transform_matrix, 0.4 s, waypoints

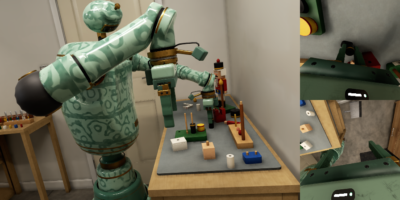R 366 -435 1091, 0 0 -100, 0 -100 0, 110. L 493 169 845, 0 0 -100, 15 99 0, 25. Base. Camera 425 -958 1255, -19 95 -23, 97 16 -15
right matrix: 1.000 0.001 -0.001 0.366 0.001 -1.000 0.000 -0.435 -0.001 0.000 -1.000 1.091; gripper: 0.110
left matrix: -0.988 0.152 -0.001 0.493 0.152 0.988 0.003 0.169 0.002 0.003 -1.000 0.845; gripper: 0.025
base: 0.000 0.000 0.000

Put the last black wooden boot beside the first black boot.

right matrix: 1.000 0.001 0.000 0.366 0.001 -1.000 -0.001 -0.435 0.000 0.001 -1.000 1.091
left matrix: -0.981 -0.196 -0.001 0.481 -0.196 0.981 0.003 0.156 0.000 0.003 -1.000 0.880; gripper: 0.015
